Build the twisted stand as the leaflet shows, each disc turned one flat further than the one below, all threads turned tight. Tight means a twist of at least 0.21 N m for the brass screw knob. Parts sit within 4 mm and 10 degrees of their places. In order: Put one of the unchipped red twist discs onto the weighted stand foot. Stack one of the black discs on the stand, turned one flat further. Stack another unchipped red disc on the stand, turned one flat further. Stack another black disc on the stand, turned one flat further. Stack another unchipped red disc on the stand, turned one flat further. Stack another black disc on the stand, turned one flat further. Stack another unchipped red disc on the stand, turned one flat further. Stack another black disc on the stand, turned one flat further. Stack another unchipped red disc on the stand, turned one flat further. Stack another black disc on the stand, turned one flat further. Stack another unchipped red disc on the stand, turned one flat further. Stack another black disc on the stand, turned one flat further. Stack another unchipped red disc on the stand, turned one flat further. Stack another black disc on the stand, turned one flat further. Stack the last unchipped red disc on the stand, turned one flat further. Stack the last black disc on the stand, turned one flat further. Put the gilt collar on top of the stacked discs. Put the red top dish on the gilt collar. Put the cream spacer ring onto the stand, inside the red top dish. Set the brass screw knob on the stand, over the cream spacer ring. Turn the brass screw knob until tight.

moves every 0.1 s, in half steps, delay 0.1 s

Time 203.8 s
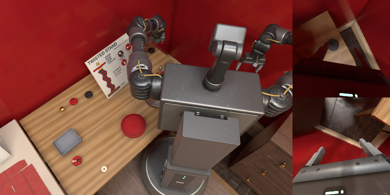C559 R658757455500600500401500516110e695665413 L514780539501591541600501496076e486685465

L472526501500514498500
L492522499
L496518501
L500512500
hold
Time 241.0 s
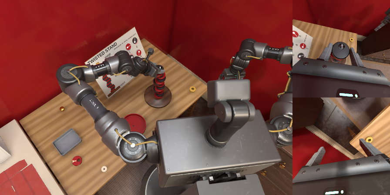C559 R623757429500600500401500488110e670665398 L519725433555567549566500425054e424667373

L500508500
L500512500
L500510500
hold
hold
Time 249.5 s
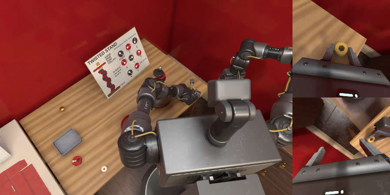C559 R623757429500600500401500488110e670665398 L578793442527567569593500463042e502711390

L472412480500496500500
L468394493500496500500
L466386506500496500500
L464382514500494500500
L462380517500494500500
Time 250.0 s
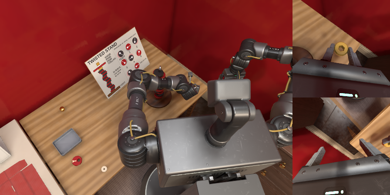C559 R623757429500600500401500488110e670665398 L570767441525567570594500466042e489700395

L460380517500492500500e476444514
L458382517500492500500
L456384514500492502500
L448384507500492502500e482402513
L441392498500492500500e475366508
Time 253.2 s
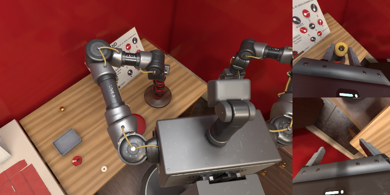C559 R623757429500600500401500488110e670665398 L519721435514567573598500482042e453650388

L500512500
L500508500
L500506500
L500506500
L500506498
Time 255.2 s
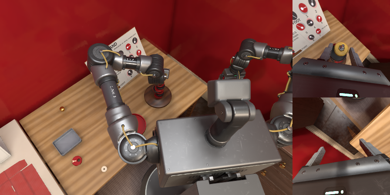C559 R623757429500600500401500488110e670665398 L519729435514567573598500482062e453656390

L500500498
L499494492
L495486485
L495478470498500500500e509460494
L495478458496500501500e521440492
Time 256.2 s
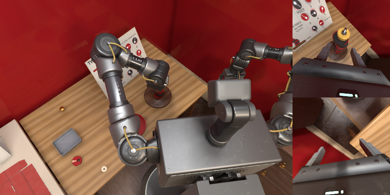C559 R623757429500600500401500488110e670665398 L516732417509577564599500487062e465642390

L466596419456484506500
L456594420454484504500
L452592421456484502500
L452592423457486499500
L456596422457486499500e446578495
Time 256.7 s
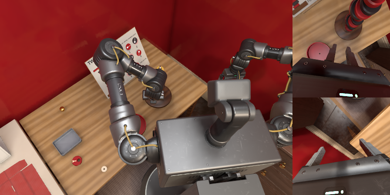C559 R623757429500600500401500488110e670665398 L507756396500595531600500501030e458658392

L464596431461488499500e454578492
L469594440467490498500e460580491
L481582459477494498500
L490566477484496499500
L494550489
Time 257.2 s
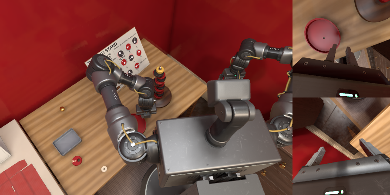C559 R623757429500600500401500488110e670665398 L499779382500600503600500509030e449677390

L497532496
L500516500500498500500
hold
hold
hold
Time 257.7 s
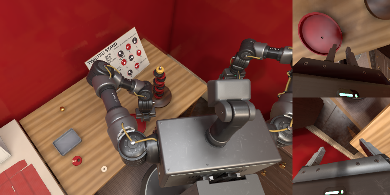C559 R623757429500600500401500488110e670665398 L499785381500600500599500511030e449681389

hold
L500508498
L500520498
L497536496e493538493
L498546498e487556486
L497550496
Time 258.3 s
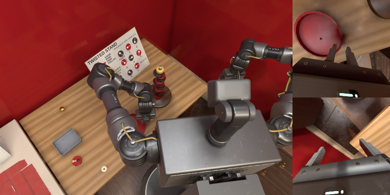C559 R623757429500600500401500488110e670665398 L498792381500600500599500511030e448688388

L500544498
L500530500
L500518502
hold
hold
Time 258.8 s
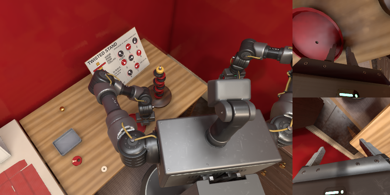C559 R623757429500600500401500488110e670665398 L498799380500600500599500511030e448694386

hold
L502500500500500500470
hold
hold
hold
hold
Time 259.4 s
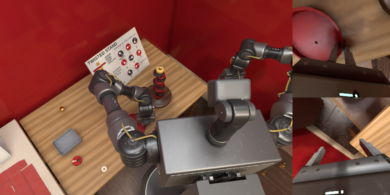C559 R623757429500600500401500488110e670665398 L499799381500600500599500511007e448694387

hold
L498498500
L498488500
L500474500
L503450504
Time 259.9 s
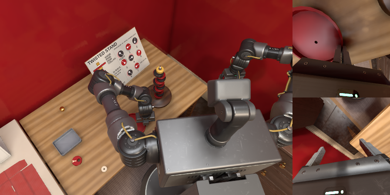C559 R623757429500600500401500488110e670665398 L498797381500600500599500511004e448693387

L505426507
L509404519
L513390530
Re498500500 L517386538e512398510
L519386541e515396506
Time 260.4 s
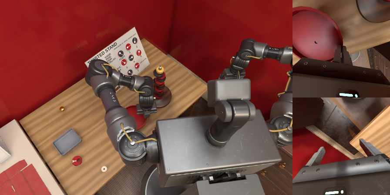C559 R623757429500600500401500488110e670665398 L501773386500600500599500511004e448673389

L522386543e514400500
L522386543e513406494
L522386545e514410489
L522390545e516416487
L524388547e520418484
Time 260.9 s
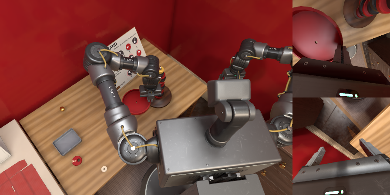C559 R623757429500600500401500488110e670665398 L506744398500600500599500511004e452649387

L526388546e526420483
L530390544e537410477
L534394543e547410476
L541404548e553428481
L548418553e561450491
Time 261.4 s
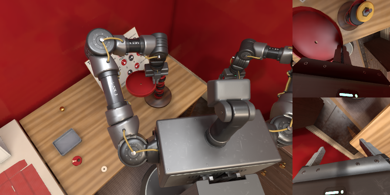C559 R623757429500600500401500488110e670665398 L514716409500600500599500511004e462628382

L557442559e576468503
L565464568e594472504
L570490577e608492512
L573506581e611514517
L565522570
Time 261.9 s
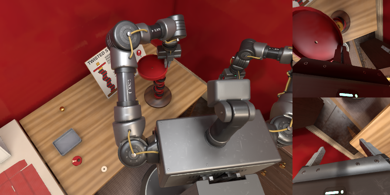C559 R623757429500600500401500488110e670665398 L531708427500600499599500511004e486624385

L550532556
L528536536502500500500
L513534518
L503528506
L500518500
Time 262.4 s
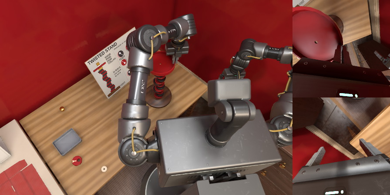C559 R623757429500600500401500488110e670665398 L538716436500600500599500511004e498632389

L500510498
hold
hold
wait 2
L498500500
L498502500
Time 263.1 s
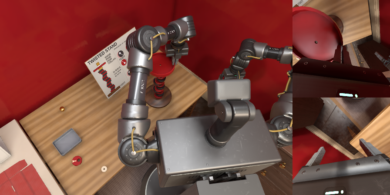C559 R623757429500600500401500488110e670665398 L538718436500600500599500511004e497633389

L498504498
L498506498
L500506498
L500506500
L500506500
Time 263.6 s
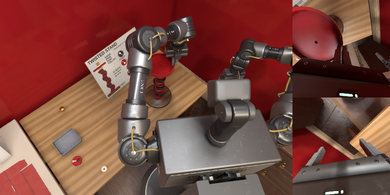C559 R623757429500600500401500488110e670665398 L538719436500600500599500511004e497633389

hold
L498508498
L498510498
L498512498
L498512500
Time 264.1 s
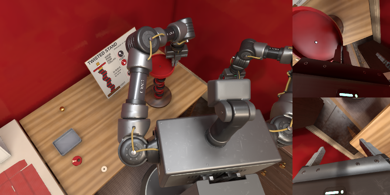C559 R623757429500600500401500488110e670665398 L538721436500600500599500510004e497635390

L498510500
L498508500
L498506498
L500506498
L498508498
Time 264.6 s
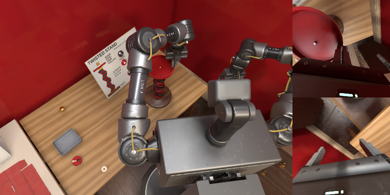C559 R623757429500600500401500488110e670665398 L538723436500600500599500511004e497636391

L498510498
L498500500500500500500
hold
hold
hold
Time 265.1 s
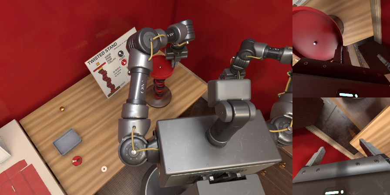C559 R623757429500600500401500488110e670665398 L538723436499600500599501511004e497636391

hold
hold
L498500498
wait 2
L498502500
L498506500
L498508500
L498510500500500498500
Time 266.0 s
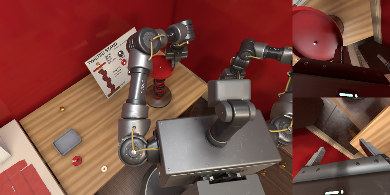C559 R623757429500600500401500488110e670665398 L538723436499600500599501511004e498636391

hold
L498508500
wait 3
L498504500
L498502500
L498504500
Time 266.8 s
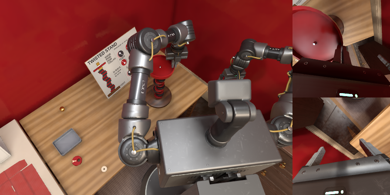C559 R623757429500600500401500488110e670665398 L538724436499600500599501511004e498637391

L498508500
hold
hold
hold
hold
L498504500
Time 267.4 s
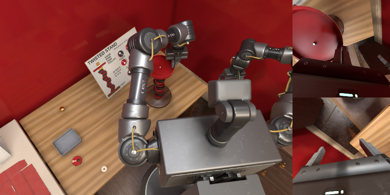C559 R623757429500600500401500488110e670665398 L538724436499600500599501511004e498637391

hold
L498506500
L498508500
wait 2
L498500500500500500500
hold
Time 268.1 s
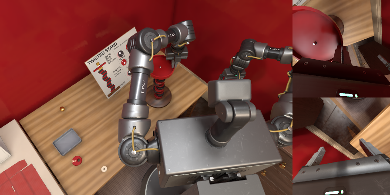C559 R623757429500600500401500488110e670665398 L538724436498600500599502511004e498637391

hold
hold
hold
L498500500500500500500
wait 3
L500502500500500500518
hold
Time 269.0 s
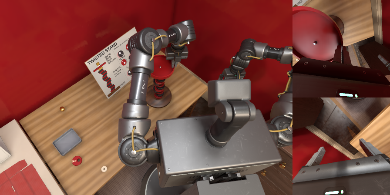C559 R623757429500600500401500488110e670665398 L538724436498600500599502511004e499636391

hold
L500500500
hold
hold
L500498500500500498500
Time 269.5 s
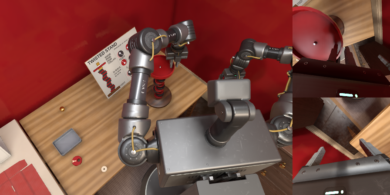C559 R623757429500600500401500488110e670665398 L538724436498600500599502511022e499636391

L500494498499500496500
L497484496
L492468491502498498500
L482456479502490500500
L464450455504474499500
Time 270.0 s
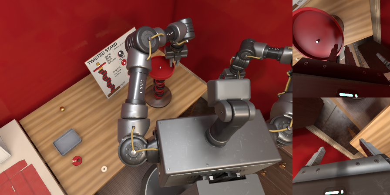C559 R623757429500600500401500488110e670665398 L537718434500600501599500514022e494632389

L446454432504462501500
L428458421506452501500e397456469
L418468415507446503530e401452458
L416482415505442503500e408462459
L413496418505440503500e413480464
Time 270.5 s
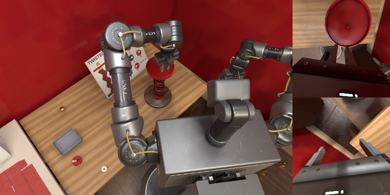C559 R623757429500600500401500488110e670665398 L519709415497600506585499553028e470622381

L408512425505438505500e424480462
L405526431503436508500e435484465
L404538437503436508500e441502476
L405548445503436508500e441520486
L406558451501434508500e444532493
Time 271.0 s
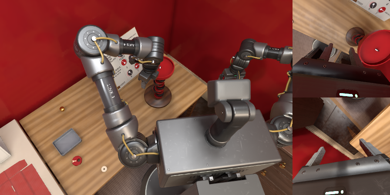C559 R623757429500600500401500488110e670665398 L496716398488599507544499590052e452621373

L407566453500434510500e449540501
L411570454500436510500e452546502
L413572454500436510500e452552502
L415574452500434510500e451556500
L420576449500436510500e451558500
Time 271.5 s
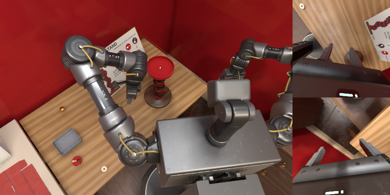C559 R623757429500600500401500488110e670665398 L473734386478598497487500599052e439633373

L423576442497438509500e448560493
L426576436497440509500
L433574428495440509500
L440570421495442507500e438576470
L446566412495444507500
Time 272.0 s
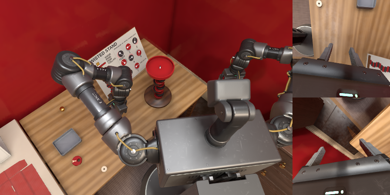C559 R623757429500600500401500488110e670665398 L455753368477595481437500578052e424651369

L451562403495446505500
L458560396495448505500
L465554390494452503500
L472550385492454503500
L476548384494456503500e444566410
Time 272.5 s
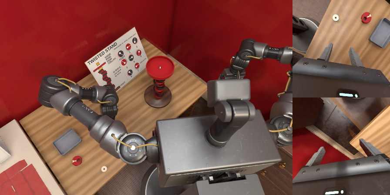C559 R623757429500600500401500488110e670665398 L444768342485593467409500542052e408667353

L480548382494460503500e446566398
L483548387494464501500e452566387
L486550397496470501500e463558391
L488546419496476501500e476546411
L493538450498486500500e488534441
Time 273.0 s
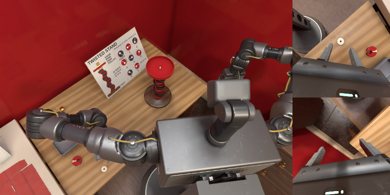C559 R623757429500600500401500488110e670665398 L440781315495592460401500513052e398682327

L498530478500492500500e497526470
L499522494500498500500
L500514498
L500506500
hold
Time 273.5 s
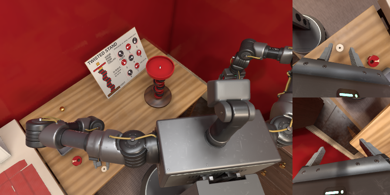C559 R623757429500600500401500488110e670665398 L440786312496591459401500510052e397686324

hold
hold
hold
L502500502
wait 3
L500508498
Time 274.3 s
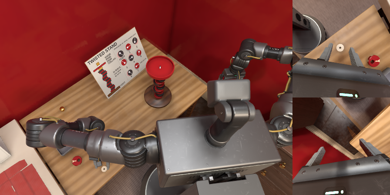C559 R623757429500600500401500488110e670665398 L440786312496591460401500510052e398686324

L500518498
L500534498e504524501
L500546500
L500548498
L500542500
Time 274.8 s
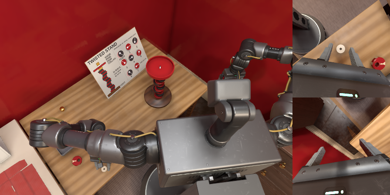C559 R623757429500600500401500488110e670665398 L440795311496591459401500510052e399692326

L500528500e504522497
L500516502e501516492
hold
L500502500
hold
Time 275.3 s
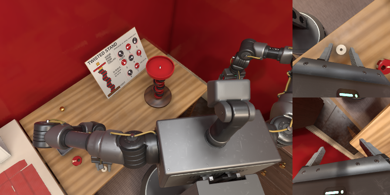C559 R623757429500600500401500488110e670665398 L440799311496591460401500510052e400695325

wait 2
L500500500500500500460
L500500500500500500460
L500500500500500500460
L500500500500500500460
hold
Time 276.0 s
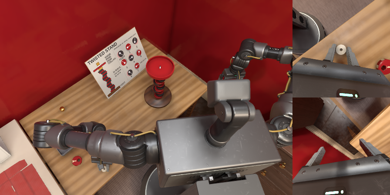C559 R623757429500600500401500488110e670665398 L440799312496591459401500510030e400695326

hold
L500494502
L501482506
L503464520500502500500
L508446535500506500500
L516432556500512500500
